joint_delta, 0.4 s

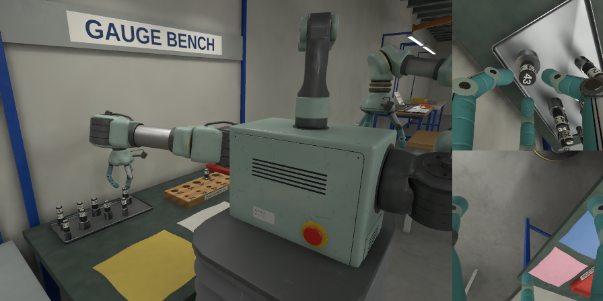R joints 116 15 -86 89 -108 124 124, 453 -21 1181, 0 0 -100, 0 100 0, 142, tips 0 -82 147, 71 41 147, -71 41 147. L joints 80 123 -92 72 128 -98 68, 17 776 954, 0 0 -100, 0 -100 0, 39, tips 0 28 146, 24 -14 146, -23 -14 146. Torso joints 374. Base. Camera -482 -213 1372, 73 63 -26, 65 -76 0

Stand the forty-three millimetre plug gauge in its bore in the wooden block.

L544496448501469529492501t500500500i501499500m499500499 B500500500
